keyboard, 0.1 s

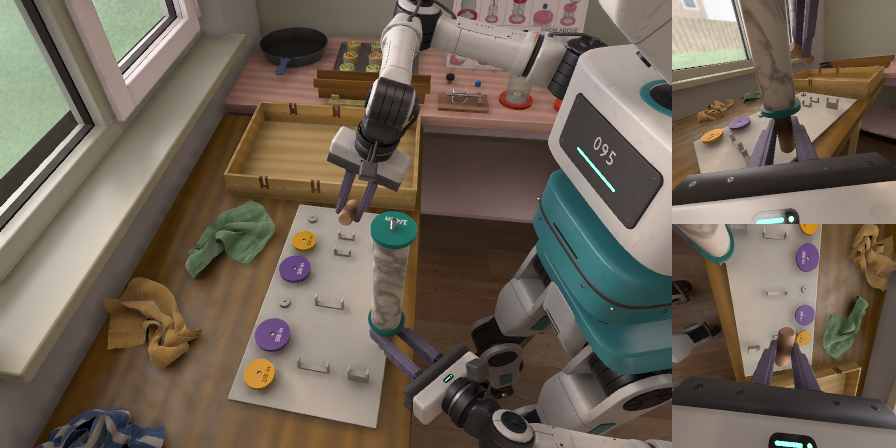R 9 607 608, -23 97 12, -90 -26 35, 26. L 65 722 418, -60 18 78, 80 0 61, 27. Base. Camera 808, -2 73 69, 100 3 0

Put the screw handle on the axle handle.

R> d2 r21 s11 k4 j1 x12 L> x13
